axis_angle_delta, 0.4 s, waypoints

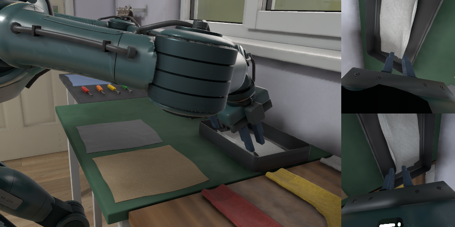R 563 -213 48, 43 2 -90, 90 7 43, 21. L 555 -73 54, 45 3 -89, -89 -6 -45, 23. Base. Camera 130 -728 327, 37 87 -32, 92 -38 3

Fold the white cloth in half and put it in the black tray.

right position: -1.2 -0.1 3.5; rotation: -0.08 1.00 -0.01 4.4; gripper: 2.3
left position: -1.2 -0.1 3.5; rotation: -0.06 1.00 -0.01 4.5
base: 0.0 0.0 0.0
